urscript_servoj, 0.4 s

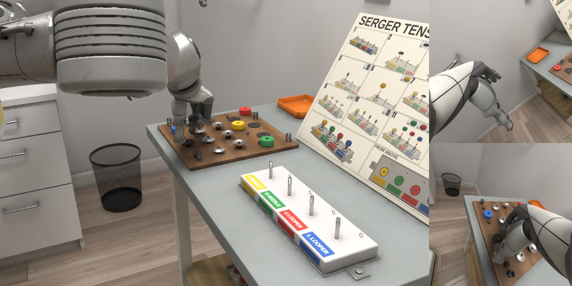R joints 88 64 -95 134 60 -37 53, 512 -52 853, -11 9 -99, 60 80 0, 20, tips 16 26 122, 17 76 123, 7 47 80, -11 44 71. L joints 62 77 -23 123 78 -98 55, 584 339 1087, 0 0 -100, -100 0 0, 104, tips 9 10 133, 25 -112 135, 6 -113 135, -11 -113 131. Torso joints 573. Base. Camera 381 -900 1222, 20 89 -41, 97 -24 -4
servoj([1.5445, 1.1130, -1.6545, 2.3471, 1.0545, -0.6386, 0.9296]) # right
rq_move(206) # right
set_thumb([0.016, 0.026, 0.122]) # right
set_index([0.017, 0.076, 0.123]) # right
set_middle([0.007, 0.047, 0.080]) # right
set_ring([-0.011, 0.044, 0.071]) # right
servoj([1.0799, 1.3465, -0.4052, 2.1509, 1.3691, -1.7083, 0.9587]) # left
rq_move(0) # left
set_thumb([0.009, 0.010, 0.133]) # left
set_index([0.025, -0.112, 0.135]) # left
set_middle([0.006, -0.113, 0.135]) # left
set_ring([-0.011, -0.113, 0.131]) # left
set_torso([0.573])
set_base([0.000, 0.000, 0.0000])

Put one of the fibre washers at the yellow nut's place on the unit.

servoj([1.5173, 1.0998, -1.6554, 2.3428, 1.0171, -0.6475, 0.9482]) # right
set_thumb([0.015, 0.026, 0.122]) # right
set_middle([0.007, 0.047, 0.081]) # right
set_ring([-0.011, 0.044, 0.072]) # right
set_base([0.000, 0.000, 0.0002])
